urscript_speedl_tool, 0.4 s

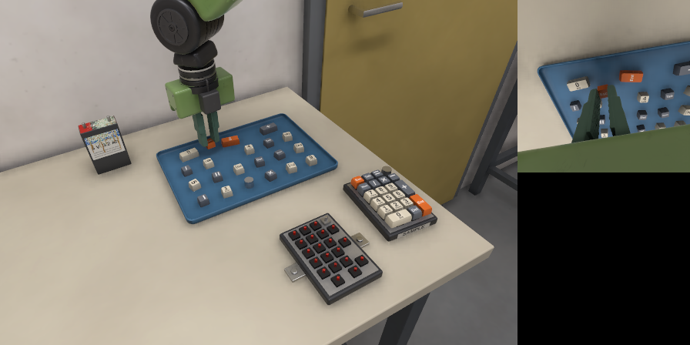R -120 423 594, 0 100 0, 85 0 53, 14. Base. Camera 452, -3 65 76, 100 5 0

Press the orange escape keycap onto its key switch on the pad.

speedl(in_tool([-0.181, 0.004, -0.044, 0.00, 0.00, 0.06]), a=5)
rq_move(255)
set_base([0.000, 0.000, 0.000])
